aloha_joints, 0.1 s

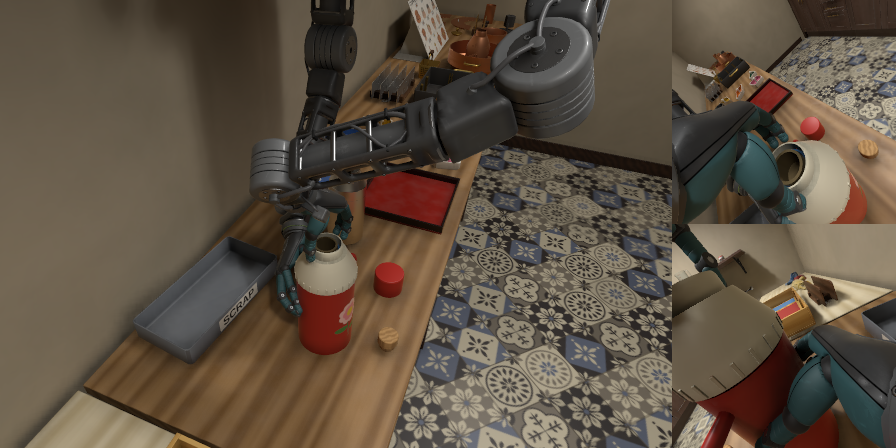R joints 2 -6 -22 41 124 -30 -72, 385 81 109, -2 88 -47, 100 3 1, 96, tips 15 -14 122, 21 103 125, 4 101 126, -12 97 123. L joints 58 25 -97 76 98 -82 -123, 380 99 252, 1 -1 -100, 99 15 1, 69, tips 15 -5 124, 24 -89 125, 6 -89 125, -10 -40 66. Torso joints 722. Base. Camera 815 550 802, -55 -55 -63, -72 70 3
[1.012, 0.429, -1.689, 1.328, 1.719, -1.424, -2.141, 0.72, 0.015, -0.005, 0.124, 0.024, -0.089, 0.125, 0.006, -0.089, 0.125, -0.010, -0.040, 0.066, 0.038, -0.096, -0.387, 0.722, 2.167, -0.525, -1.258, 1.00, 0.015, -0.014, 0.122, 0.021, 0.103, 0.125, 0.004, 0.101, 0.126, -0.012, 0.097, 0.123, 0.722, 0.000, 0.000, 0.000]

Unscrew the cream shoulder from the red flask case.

[1.081, 0.305, -1.814, 1.299, 1.606, -1.575, -2.457, 0.72, 0.015, -0.004, 0.124, 0.024, -0.088, 0.125, 0.006, -0.090, 0.125, -0.010, -0.040, 0.065, 0.039, -0.097, -0.386, 0.720, 2.167, -0.525, -1.260, 0.89, 0.013, 0.032, 0.123, 0.021, 0.075, 0.129, 0.004, 0.078, 0.125, -0.012, 0.089, 0.124, 0.722, 0.000, 0.000, -0.001]
